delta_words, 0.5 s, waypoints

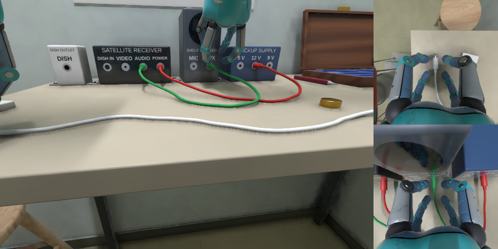R 65 1 405, -6 81 58, 76 41 -50, 36, tips 0 -24 123, 23 0 122, 0 25 123, -24 0 123. L -215 33 130, -44 89 -6, -73 -32 60, 38, tips 0 26 123, 26 0 123, 0 -26 123, -26 0 123. Base. Head -3 23. Camera 70, 0 39 92, 100 0 0

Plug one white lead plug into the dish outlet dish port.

R right 99 up 65 near 38 tipaway 0 open 3t500498500i503500500m500502500r499500500 L down 1 away 1 tipaway 0 open 1t500500500i500500500m500500500r501500499 B500500500
